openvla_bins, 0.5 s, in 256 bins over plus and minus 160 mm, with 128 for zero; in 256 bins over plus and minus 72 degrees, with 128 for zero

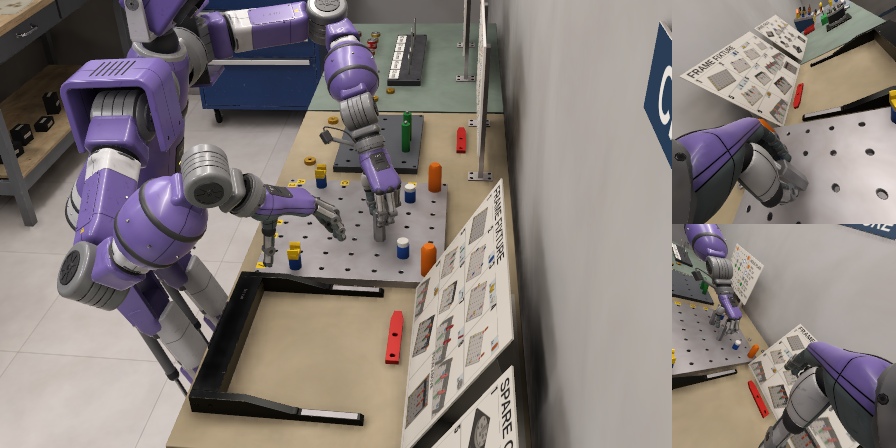R -56 31 1193, 21 77 60, 87 -42 24, 96, tips 15 -12 123, 21 106 124, 4 106 125, -13 107 122. L 90 -19 1579, 5 83 56, -42 -49 76, 31, tips 15 -24 124, 23 -70 126, 6 -69 125, -10 -40 66. Base. Camera 924, -6 -83 -55

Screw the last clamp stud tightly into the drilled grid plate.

128 128 128 128 128 128 255 128 128 128 128 128 128 128 128 128 128 128 128 128 128 127 123 60 83 81 128 128 128 128 128 128 128 128 128 128 128 128 128 128 128
